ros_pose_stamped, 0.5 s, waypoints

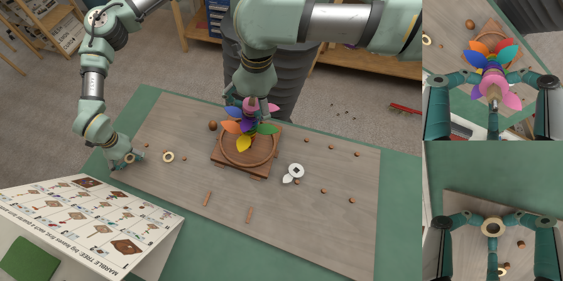R 600 -351 12, 0 0 -100, -97 25 -1, 38, tips 0 -26 133, 23 14 133, -24 14 133. L 409 28 240, -3 0 -100, -96 29 2, 44, tips 0 32 134, 26 -13 133, -26 -13 132. Base. Camera 734 94 684, -40 -25 -88, -37 92 -10
right_pose: {position: {x: 0.6004, y: -0.3514, z: 0.0119}, orientation: {x: -0.613, y: 0.790, z: -0.002, w: 0.001}}
right_gripper: {position: 0.0376}
right_thumb: {thumb_x: 0.0000, thumb_y: -0.0259, thumb_z: 0.1329}
right_index: {index_x: 0.0232, index_y: 0.0138, index_z: 0.1327}
right_middle: {middle_x: -0.0238, middle_y: 0.0137, middle_z: 0.1326}
left_pose: {position: {x: 0.4088, y: 0.0283, z: 0.2404}, orientation: {x: 0.595, y: -0.803, z: -0.008, w: 0.010}}
left_gripper: {position: 0.0443}
left_thumb: {thumb_x: 0.0000, thumb_y: 0.0324, thumb_z: 0.1337}
left_index: {index_x: 0.0255, index_y: -0.0133, index_z: 0.1327}
left_middle: {middle_x: -0.0259, middle_y: -0.0134, middle_z: 0.1323}
base: {forward: 0.0000, left: 0.0000, turn_left: 0.000}

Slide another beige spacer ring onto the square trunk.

right_pose: {position: {x: 0.5969, y: -0.3446, z: 0.0455}, orientation: {x: -0.613, y: 0.790, z: -0.002, w: 0.001}}
right_gripper: {position: 0.0208}
right_thumb: {thumb_x: 0.0000, thumb_y: -0.0196, thumb_z: 0.1293}
right_index: {index_x: 0.0130, index_y: 0.0075, index_z: 0.1275}
right_middle: {middle_x: -0.0135, middle_y: 0.0078, middle_z: 0.1272}
left_pose: {position: {x: 0.4172, y: 0.0355, z: 0.2527}, orientation: {x: 0.595, y: -0.803, z: -0.008, w: 0.009}}
left_gripper: {position: 0.0529}
left_thumb: {thumb_x: 0.0000, thumb_y: 0.0367, thumb_z: 0.1388}
left_index: {index_x: 0.0292, index_y: -0.0150, index_z: 0.1332}
left_middle: {middle_x: -0.0298, middle_y: -0.0152, middle_z: 0.1338}
base: {forward: 0.0000, left: 0.0001, turn_left: 0.000}
